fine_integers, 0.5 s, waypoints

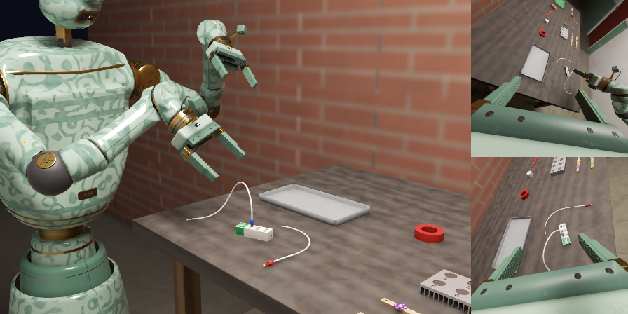R 572 100 150, 71 26 -65, 18 -96 -19, 110. L 370 385 309, 75 -27 -61, -11 -95 29, 110. Camera 1296 -704 436, -64 73 -24, 76 65 -1
57220,9983,14975,-26462,-1270,-11549,11000,37024,38538,30943,25661,380,11817,11000

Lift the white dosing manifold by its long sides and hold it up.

56065,8440,14042,-28138,-2749,-11456,11000,37003,38532,30968,25654,378,11833,11000
